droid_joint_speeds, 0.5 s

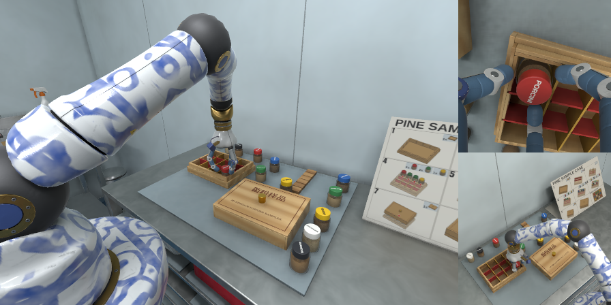R joints 11 58 45 80 -45 61 -32, 592 146 919, 0 -2 -100, 26 96 -1, 49, tips 0 -33 147, 28 16 147, -28 16 147. Torso joints 591. Base. Camera 69 -336 1282, 69 61 -39, 65 -76 -5

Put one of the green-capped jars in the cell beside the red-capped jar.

[0.06, -0.06, 0.02, -0.12, 0.09, 0.12, -0.03, 0.66, 0.000, 0.000, 0.000, 0.000, 0.000, 0.000, 0.000, 0.000, 0.000, 0.000, 0.000, 0.000, 0.000]
